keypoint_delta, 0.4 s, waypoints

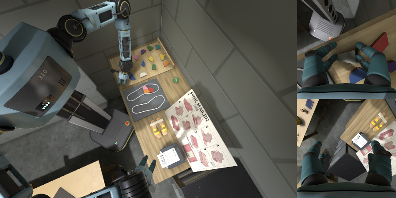R -54 618 -86, 0 100 0, 45 0 89, 112, tips 19 -66 131, 19 66 131, -19 66 131, -19 -66 131. L -257 943 530, -34 94 1, 4 0 100, 44, tips 19 29 131, 19 -31 131, -19 -32 131, -19 32 131. Base. Camera 975, -5 93 36, 100 5 0

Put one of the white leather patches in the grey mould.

R500500500500500500500500500 L500494501501500492501500507t500497499i500504500m500505499r500496500 B500500500
